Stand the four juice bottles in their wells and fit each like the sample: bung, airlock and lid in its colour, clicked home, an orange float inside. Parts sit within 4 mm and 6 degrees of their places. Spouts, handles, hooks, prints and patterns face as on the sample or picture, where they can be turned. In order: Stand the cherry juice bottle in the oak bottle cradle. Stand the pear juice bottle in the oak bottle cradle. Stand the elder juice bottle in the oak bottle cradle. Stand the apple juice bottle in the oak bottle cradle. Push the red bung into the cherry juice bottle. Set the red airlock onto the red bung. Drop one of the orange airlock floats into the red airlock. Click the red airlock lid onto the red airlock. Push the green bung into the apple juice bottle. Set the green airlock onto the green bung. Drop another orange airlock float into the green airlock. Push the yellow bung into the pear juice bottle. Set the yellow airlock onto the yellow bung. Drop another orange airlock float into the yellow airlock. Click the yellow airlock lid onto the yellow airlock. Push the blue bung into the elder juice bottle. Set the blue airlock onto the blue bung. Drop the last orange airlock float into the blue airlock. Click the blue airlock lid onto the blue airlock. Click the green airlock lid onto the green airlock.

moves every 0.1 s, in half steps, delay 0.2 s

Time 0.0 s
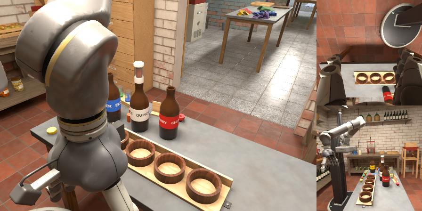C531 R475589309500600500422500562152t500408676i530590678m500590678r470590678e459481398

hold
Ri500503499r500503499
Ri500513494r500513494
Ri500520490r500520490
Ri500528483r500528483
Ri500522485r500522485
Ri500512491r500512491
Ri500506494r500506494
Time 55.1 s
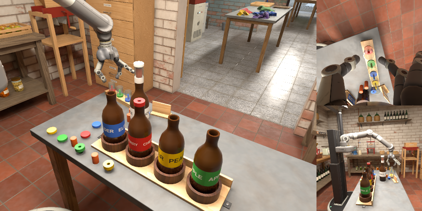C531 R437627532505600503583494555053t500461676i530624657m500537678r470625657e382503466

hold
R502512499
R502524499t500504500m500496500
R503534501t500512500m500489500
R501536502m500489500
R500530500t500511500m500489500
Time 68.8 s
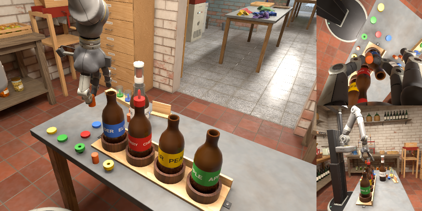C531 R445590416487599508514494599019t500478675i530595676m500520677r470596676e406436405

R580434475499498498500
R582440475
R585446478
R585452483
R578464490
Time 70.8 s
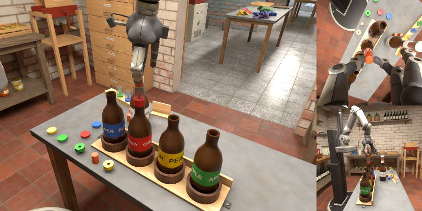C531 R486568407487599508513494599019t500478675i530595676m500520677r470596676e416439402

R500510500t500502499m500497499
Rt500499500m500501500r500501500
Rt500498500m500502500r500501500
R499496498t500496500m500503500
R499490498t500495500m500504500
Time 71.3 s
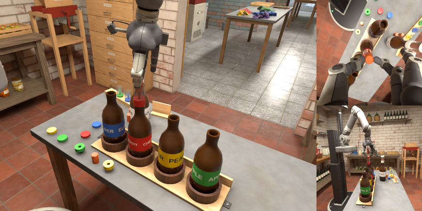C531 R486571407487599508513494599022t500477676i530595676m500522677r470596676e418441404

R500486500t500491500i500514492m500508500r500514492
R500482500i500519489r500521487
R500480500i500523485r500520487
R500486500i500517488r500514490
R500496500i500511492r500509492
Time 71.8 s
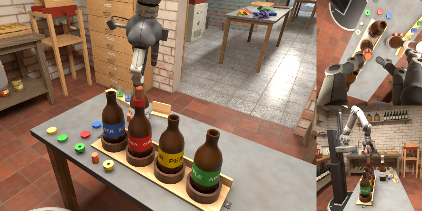C531 R486568407487599508513494599038t500468676i530609669m500530677r470611668e416439403

Ri500506495r500506495
Ri500503497r500503497
R498500501t500495500m500505500r500505496
R492500503t500493500m500508500
R481502508i500503497r500503497
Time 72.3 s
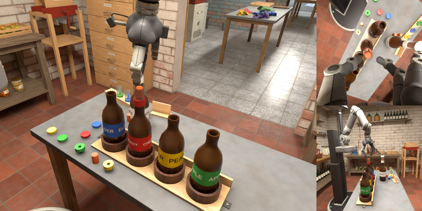C531 R486567407487599508513494599041t500466676i530621661m500531678r470621660e416439402

R461510514500498500500i500503497
R441520523499494498500t500498500i500503497
R423532533498488494500i500503497
R412542538499484491500i500503497e455484504
R412552538499482491500e463490513
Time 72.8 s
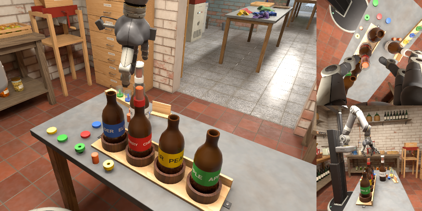C531 R477569410487599507511494599055t500460676i530618663m500539678r470625657e411437402

R417560538499480491500e475498517
R424570535500480493500
R429576534500482493500i500506495
R436582534500480490500
R442586532500480490500
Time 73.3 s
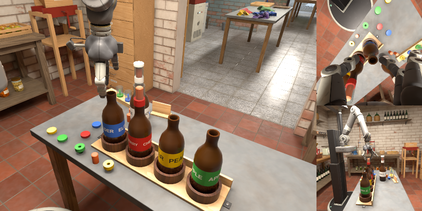C531 R453587422495600504492495600056t500460676i530616665m500539678r470625657e403435406

R449588528502482492500i500505496
R453590527504482492500i500505496
R455592526504482492500i500505496
R456594525503484493500i500504496
R455594530502490496500
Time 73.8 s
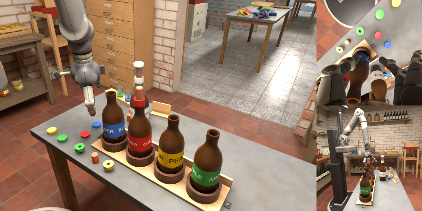C531 R438612430503600504473497596056t500460676i530621660m500539678r470625657e415445416

R457592532503496498500e592598517
R460584527
R468572520
R480552514
R490532507
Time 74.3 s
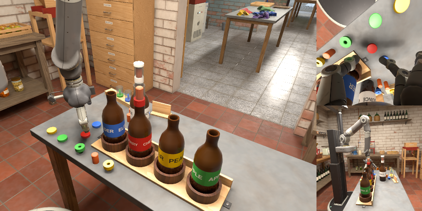C531 R426637437506600505467497594056t500460676i530624657m500539678r470625657e438469423

R495514503
R498506501
hold
hold
hold
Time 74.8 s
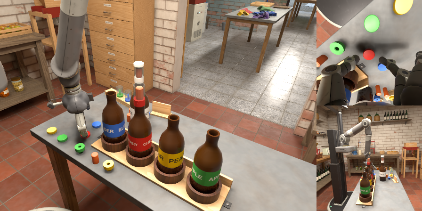C531 R424643439506600506467497594056t500460676i530624657m500539678r470625657e442479426

R499518498t500503500m500497500
R501534497t500511500m500489500e525540497
R502536499t500512500
R503528501t500511500m500489500
R500514500t500508498i500498502m500489497r500498502
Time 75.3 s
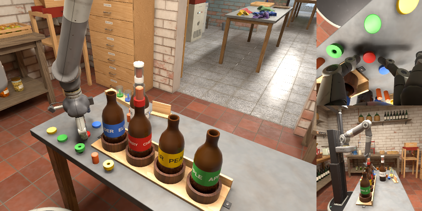C531 R424648438506600505467497594045t500465676i530624657m500533678r470625657e445483426

Rt500517494i500494505m500472490r500493506
R500506500t500529488i500493506m500457479
R500502500t500532486i500492506m500454476r500492506
R501490502t500532486i500492506m500453476r500492506
R503472501t500532486i500492506r500492506
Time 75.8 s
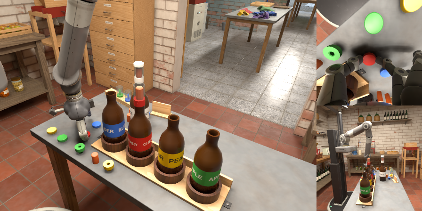C531 R424650438506600505467497594032t500471675i530619662m500527677r470619662e446487426

R509452496i500492505r500492505
R519436489i500492505r500492505
R528420484i500492505r500492505e465410463
R532408480i500492505r500492505
R534402475i500492505r500492505
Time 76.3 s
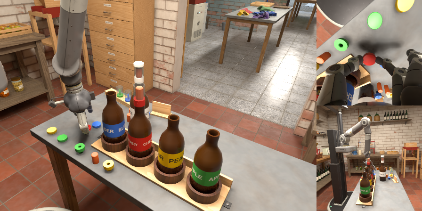C531 R427639437506600506467496594032t500472675i530607670m500527677r470607670e442476423

R532400473
R532400473
R532400473
R533402470
R535404469
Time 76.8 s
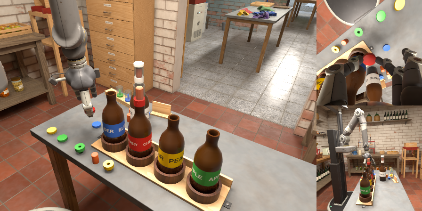C531 R436611429506600506467496594032t500472675i530598675m500527677r470598675e422447413

R542408466
R550412463
R560418464
R569426463
R579434463497502499500
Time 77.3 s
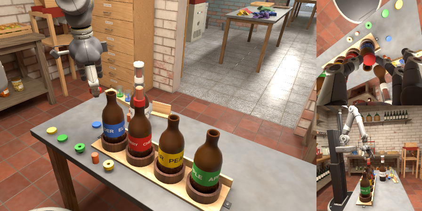C531 R447585420506600507467495594032t500472675i530598675m500527677r470598676e397432401

R587442465e509498492
R594452467e523506509
R595462469498502501500e535512515
R588476473e540516516
R575486478499502498500e538518517
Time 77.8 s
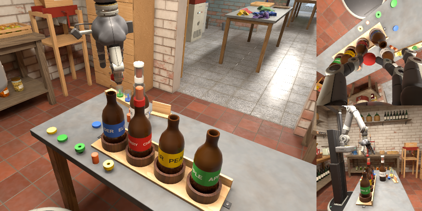C531 R470569411505600506468496595032t500472675i530598675m500527677r470598676e397429395

R550496488e527514515
R527504494e520510511
R512506497e511506505
Re504502502
R501500502
